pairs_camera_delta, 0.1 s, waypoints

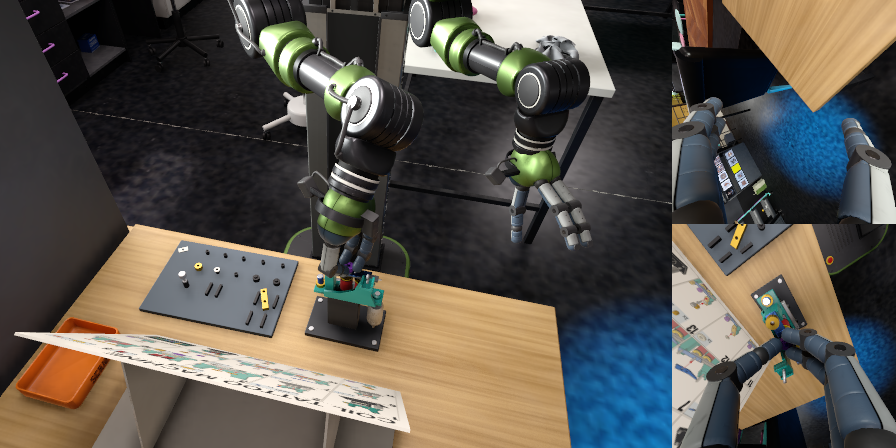R 18 60 654, 3 66 75, 62 -60 50, 1, tips 0 -11 144, 12 6 145, -12 8 146. L 338 21 713, 20 98 6, -21 -1 98, 126, tips 0 75 145, 12 -74 147, -12 -74 147. Base. Camera 1533, 1 -69 -72

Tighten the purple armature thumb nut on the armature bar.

R: position x=+0 y=+0 z=+0 rotation rx=-0.7 ry=+21.7 rz=+22.8 grip=-1 thumb thumb_x=+0 thumb_y=+6 thumb_z=-2 index index_x=+0 index_y=-5 index_z=-2 middle middle_x=+0 middle_y=-6 middle_z=-2 | L: position x=+0 y=+0 z=+0 rotation rx=+0.2 ry=+0.2 rz=+0.1 index index_x=+0 index_y=+0 index_z=+0 middle middle_x=+0 middle_y=+0 middle_z=+0 | base forward=+0 left=+0 turn_left=+0.0
